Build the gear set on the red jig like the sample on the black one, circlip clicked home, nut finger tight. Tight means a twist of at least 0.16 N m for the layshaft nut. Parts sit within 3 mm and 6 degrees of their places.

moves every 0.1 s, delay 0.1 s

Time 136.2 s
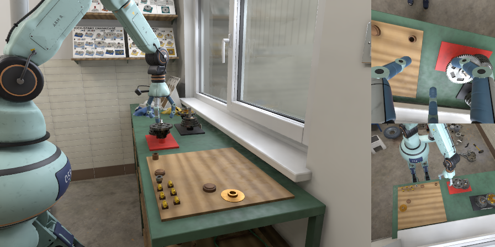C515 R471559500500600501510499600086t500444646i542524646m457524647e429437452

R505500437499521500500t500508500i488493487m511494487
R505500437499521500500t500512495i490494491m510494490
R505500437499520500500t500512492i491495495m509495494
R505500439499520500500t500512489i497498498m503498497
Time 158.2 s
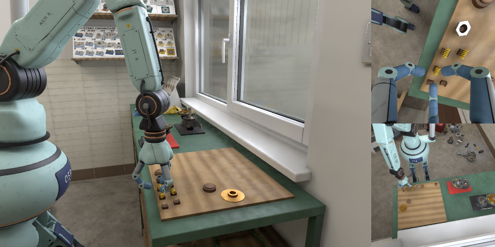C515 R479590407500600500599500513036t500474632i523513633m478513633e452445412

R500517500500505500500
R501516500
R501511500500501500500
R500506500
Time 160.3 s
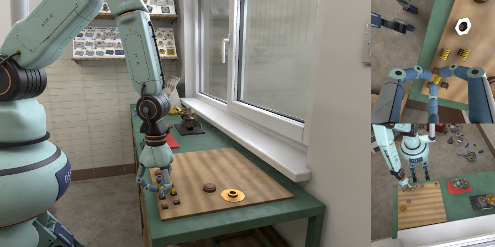C515 R479589407500600500600500507020t500490633i519511633m481511633e451444413

R499448520500511500500t500504500
R498452534500517500500t500504500
R498460546501522501500t500500499i497499499m502499499
R497471554501524501500t500501498i495497497m505497497
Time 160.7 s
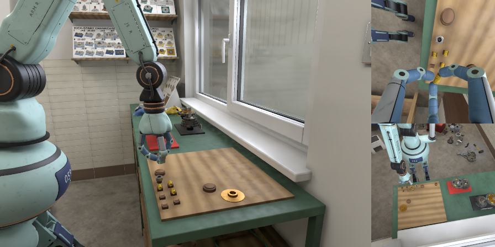C515 R478569421501600500599499483017t500494632i519511633m481511633e434430420

R497480560501524501500t500502496i492496495m508496495
R497489563501524501500
R498494564501524500500i493497496
R497498565501524500500t500501500m507498497
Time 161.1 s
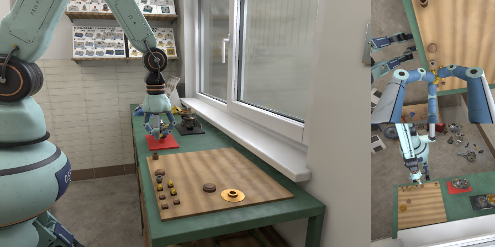C515 R477562447501600499586499449013t500496629i517508631m482508631e429428429

R497500565501524501500
R497501566501524501500i493499497
R497501566501524500500
R497501565501524500500
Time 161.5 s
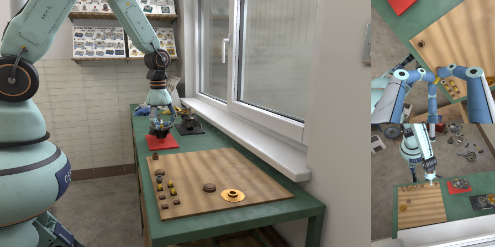C515 R475562475500600499563499422012t500496629i517508631m482508632e430432441

R497501565501524500500m507498496
R497501565501524500500
R497501564502524500500
R496501565502524500500
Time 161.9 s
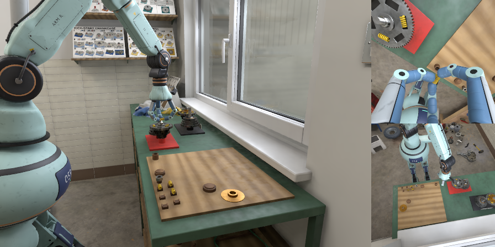C515 R473562503500600499530499405012t500496629i517508631m482508632e431440455

R496500564501523500500
R497500564501522500500
R497502562501519500500
R498507551501512500500
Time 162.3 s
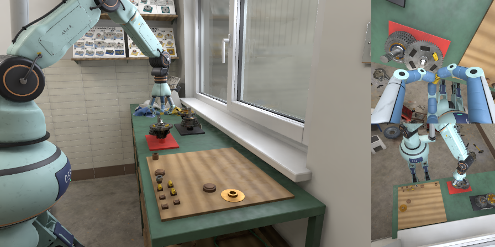C515 R471562531500600499498499400012t500496629i517508631m482508632e431451470

R498513538501506500500
R499519521m508499496
R500523508501501500500
R500515501501503500500
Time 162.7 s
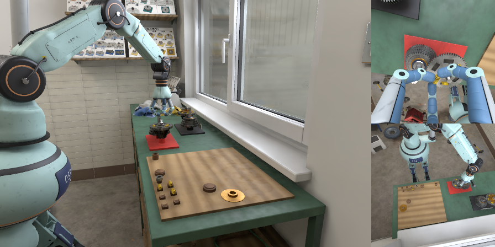C515 R470570542500600500492499400012t500496629i517508631m482508632e432461478

R500505500501505500500
hold
R500500499500501500500
hold
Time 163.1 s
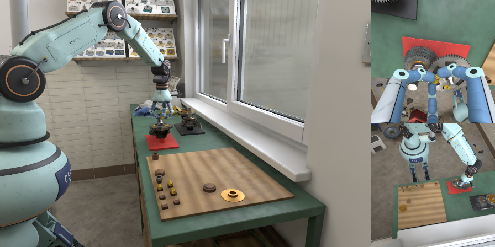C515 R470571542500600500487500401012t500496629i517508631m482508632e433461478

hold
R501505500500505500500
R501510500500509500500
R501512500500506500500
R500510500
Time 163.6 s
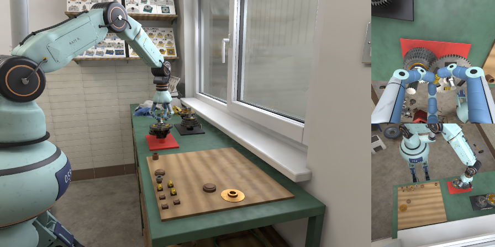C515 R470573542500600500481500402012t500496629i517508631m482508632e433463479

R500506500
R500504500
hold
Ri494499498
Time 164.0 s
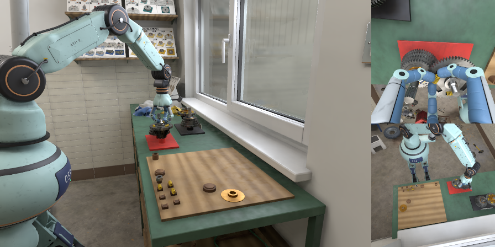C515 R470577542500600500479500402012t500496629i517508631m482508632e434464480

hold
hold
Ri497499499m504499498
R500501500i499500500m500499500
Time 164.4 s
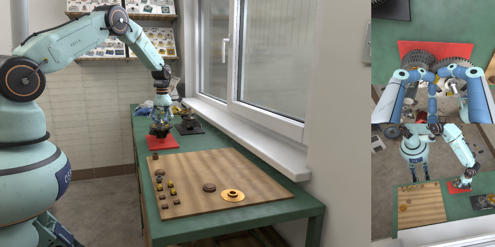C515 R470577542500600500479500402013t500496630i517508632m482508632e434464480

Rt500498500i502501500m498501500
Rt500495500i503502499m496503500
Rt500482501i509506500m491507500
Rt500482502i509507500m491507500
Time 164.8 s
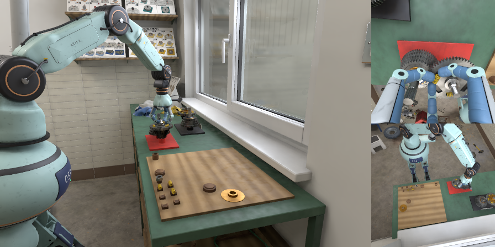C515 R470577542500600500479500402019t500492630i520509631m479510632e434464480

R501499499t500486503i504504501m497503501
R501496500t500494502i498500501
R500489500t500497501m504499501
R499481499m504499500
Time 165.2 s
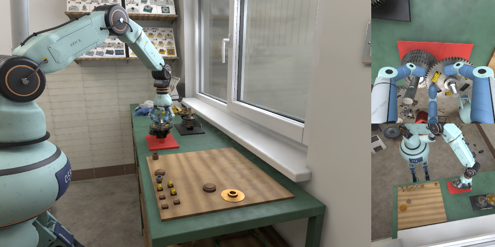C515 R470576541500600500479500402039t500476633i525514632m474514633e434464479

R500472495
R501468488500499500500
R503478471500495500500
R505492455499490500500
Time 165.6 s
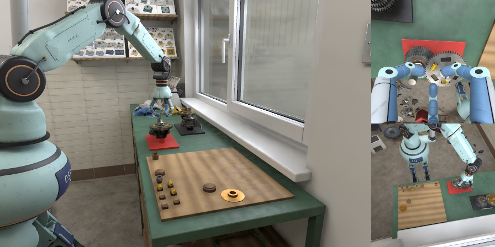C515 R470565539500600500480500402036t500474633i523513633m477513633e432457475

R506498444499483500500
R507499439500477500500
R507500438500475500500
R506501436499474500500
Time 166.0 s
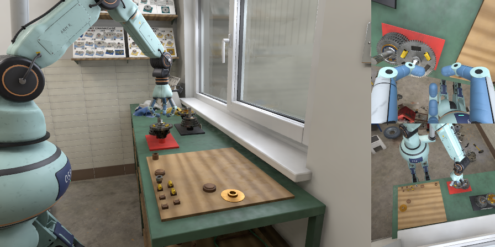C515 R474563513500600501509501400036t500474633i523513633m478513633e433442458

R507500436499474500500
R507500437499474500500
R507500436499474500500
R507500437499474500500
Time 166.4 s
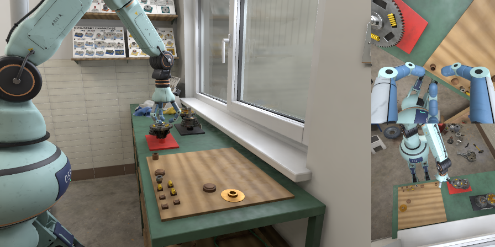C515 R477563488500600501542501409036t500474633i523513633m478513633e433437448

R507500437499474500500
R507500437499474500500
R507501438499474500500
R507503436499474499500
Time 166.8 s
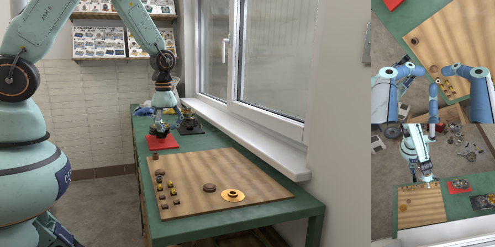C515 R481563457500600501577501436036t500474633i523513633m478513633e433431432

R507507436499474499500
R507512438499474500500
R508521441499473500500
R508530447498474500500
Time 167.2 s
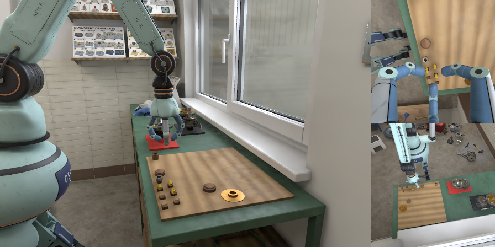C515 R484567429500600501596500471036t500474633i523513633m478513633e438433421

R506540458498478500500
R504546470499483499500
R502542483499489499500
R502530494499495500500
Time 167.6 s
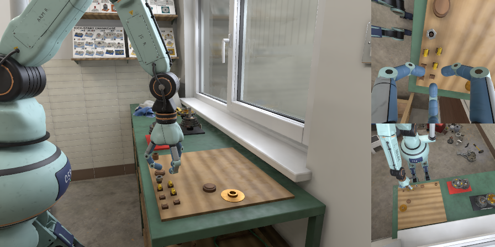C515 R487585413500600501600500501036t500474633i523513633m478513633e451444415

R501516499499496500500
R500505500500495499500
R500501500500496499500
hold
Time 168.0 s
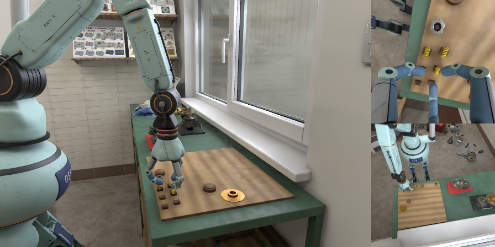C515 R487590412500600500600500508036t500474633i523513633m478513633e454447415

hold
hold
R500509500500499500500
R500517499500497500500
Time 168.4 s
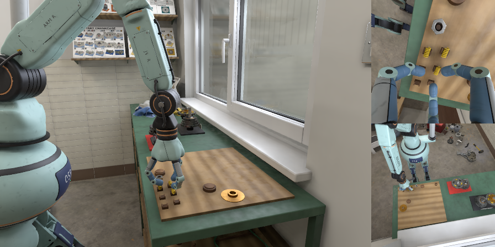C515 R487591412500600500600500509036t500474633i523513633m478513633e454447415

R501516499
R500511500
R500505500
R500502500
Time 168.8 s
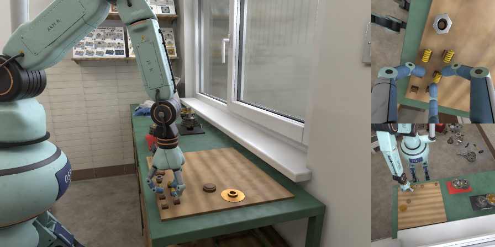C515 R487597412500600500599500511036t500474633i523513633m478513633e459452415

hold
hold
Rt500504500i495498500m504497500
R500501500
Rt500504500i495497500m504497500
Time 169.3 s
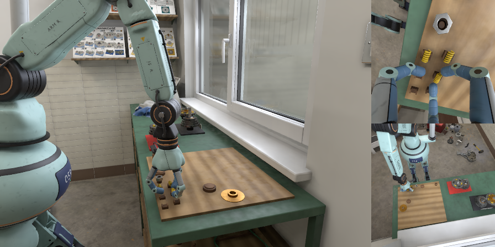C515 R487597412500600500599500511032t500476633i521512633m479512633e459452415

Rt500503500i496497500m505497500
Rt500503500i500499500m501500500
Rt500503500
Rt500504500i500501499
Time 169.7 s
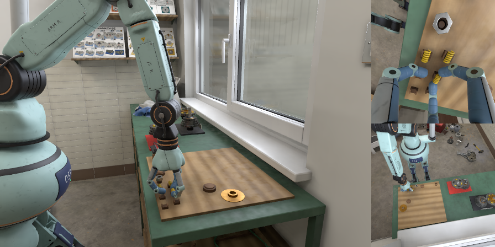C515 R487598412500600500599500511025t500480633i519510633m481510633e459452415

Rt500504500
Rt500504500
R500499500t500504500
R500496500t500504500
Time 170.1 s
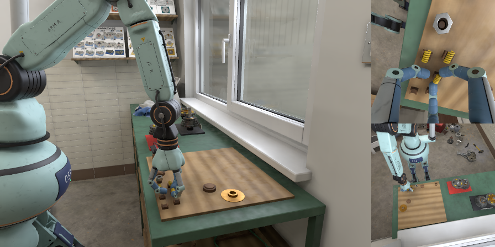C515 R487597412500600500599500511022t500485633i519511633m481511633e459452415

R500491500t500504500
R499480501t500504500
R499468503500499500500t500504500
R498455511500494501500t500504500
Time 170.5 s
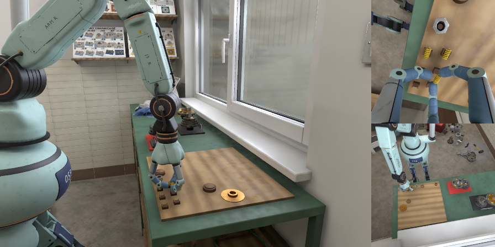C515 R487589412501600500599499512019t500491633i519511633m481511633e453445415

R496448522500487501500t500505500
R494451535500483500500t500500499m502499499
R492460546500480500500t500501498i496498498m505498497
R491471555500478501500t500502497i493496496m507496496
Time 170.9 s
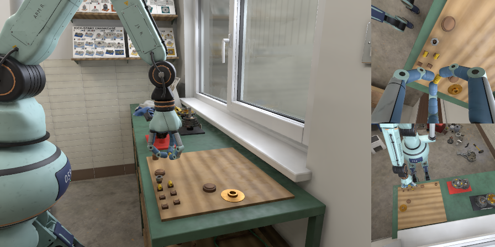C515 R484568426501600500594499535016t500493632i519511633m482510633e437432422

R491481560500478501500t500503497i492496495m508496495
R490489564501478501500i493497496m507497496
R489495564501479501500
R490499563501479500500t500501500
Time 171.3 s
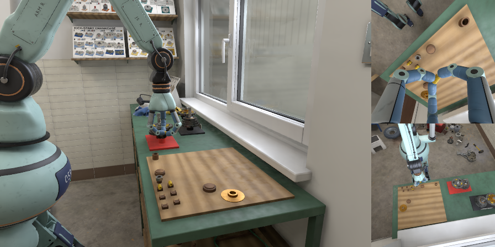C515 R479562453500600499577500563013t500495629i517508631m482508632e431430432

R490500565501478500500
R490500566501478501500
R490501564501479501500
R489501565501478500500
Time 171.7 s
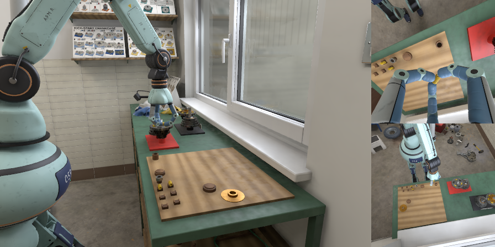C515 R474562481500600499553501585013t500495630i517508631m482508632e430434444

R489501564501478500500
R490501563501480500500
R491501561501482501500
R492506552501487501500
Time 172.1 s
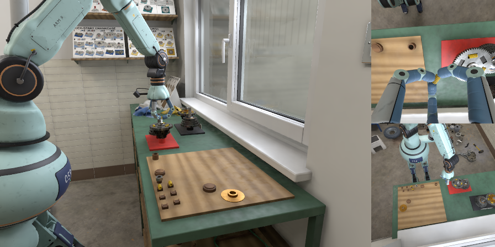C515 R469562508500600499525501597013t500495630i517508631m482508632e430440458

R493513541501492500500
R496520523m508498496
R499523507
R500515500501498500500
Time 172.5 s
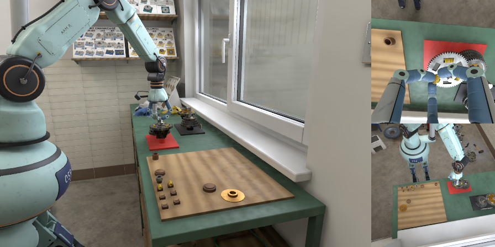C515 R467570520500600499518501598013t500495630i518508631m483508632e432448466

R500505499501495500500
hold
R500500500
R500500500500499500500
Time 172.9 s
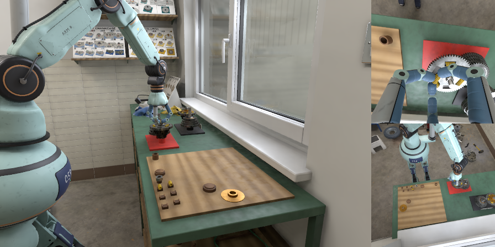C515 R467571519500600500513500599013t500495630i518508631m483508632e432448467

hold
Ri493499498
R500500500500501500500
R500503501500506500500
